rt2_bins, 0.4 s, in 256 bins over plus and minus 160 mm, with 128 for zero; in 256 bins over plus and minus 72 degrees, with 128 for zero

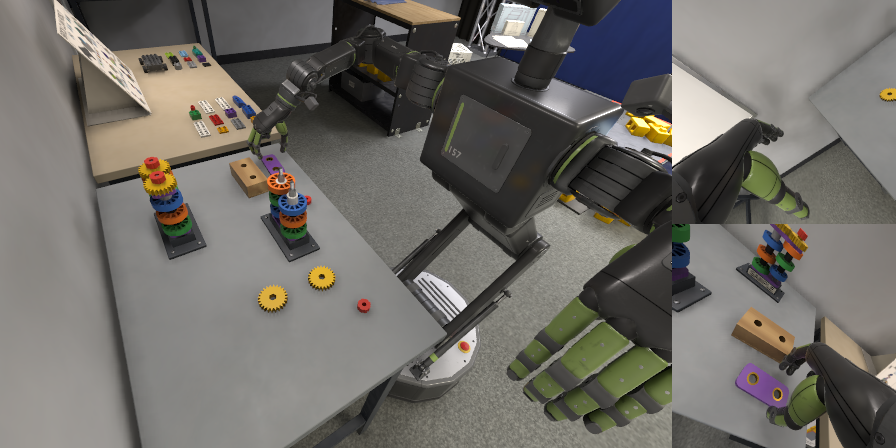R 374 -445 45, 1 -1 -100, 100 -6 1, 56, tips 15 12 125, 24 82 125, 6 82 125, -10 40 66, -21 39 59. L 416 325 310, 0 0 -100, -100 0 0, 96, tips 15 12 123, 21 -106 124, 4 -106 125, -13 -107 122, -28 -104 102. Base. Camera 669 310 565, -42 -57 -71, -84 53 7

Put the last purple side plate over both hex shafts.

0 129 132 123 129 128 128 107 128 128 128 128 128 128 128 128 128 128 128 128 128 128 128 128 128 128 128 128 128 0 128 128 128 128 128 128 128 128 128 128 128 128 128 128 128 128 128 128
